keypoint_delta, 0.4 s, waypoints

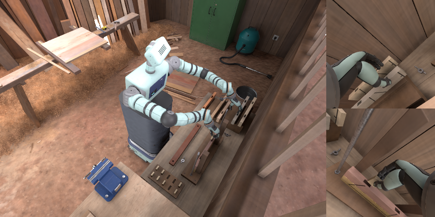R 356 1097 658, 0 100 0, 81 0 -59, 6, tips 12 31 104, 17 49 105, 4 49 105. L 548 1063 857, 10 99 -7, -80 12 59, 40, tips 13 -13 105, 18 -66 105, 3 -66 105. Base. Camera 1286, 0 77 64, 100 0 0

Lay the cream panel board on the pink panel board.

R506506499506500497497499504t500509497i500496499m500496499 L589492529506500497498501502t500500500i500500500m500500500 B500500500
